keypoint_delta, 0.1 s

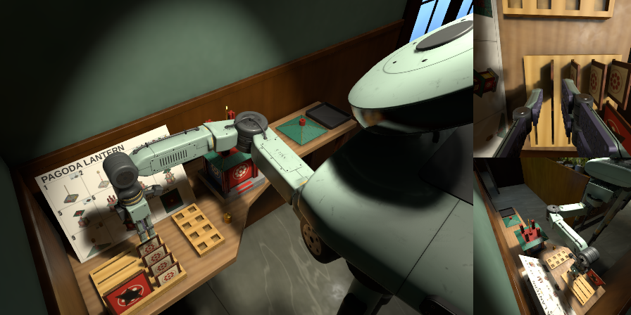R -297 761 560, 1 100 1, 61 0 -79, 24. Base. Camera 889, -2 66 75, 100 4 0

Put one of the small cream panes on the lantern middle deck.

R500504500500500500500500500 B500500500
